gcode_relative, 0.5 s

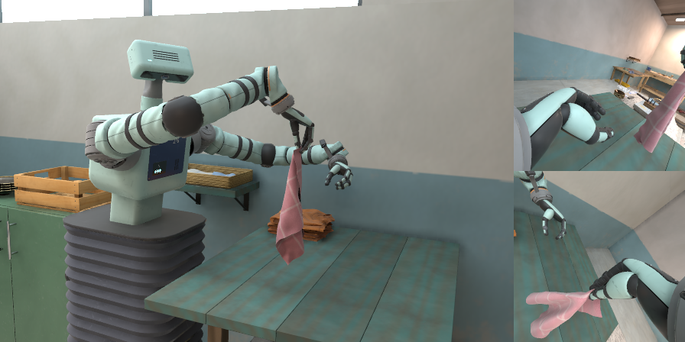R 523 13 1176, 0 0 -100, 88 48 0, 0, tips 12 35 106, 18 45 106, 3 41 107. L 558 244 1045, -26 -84 -48, -95 30 -1, 25, tips 13 -21 105, 18 -58 105, 3 -58 105. Base. Camera 944 -1212 1324, -40 90 -16, 91 41 3

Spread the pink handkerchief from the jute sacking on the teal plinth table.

T1 G91 G1 X-0.1 Y0.4 Z0.0 A0.0 B0.0 C0.0 S0.1
T2 G91 G1 X-0.1 Y0.3 Z0.0 A0.0 B0.0 C0.0 S25.1
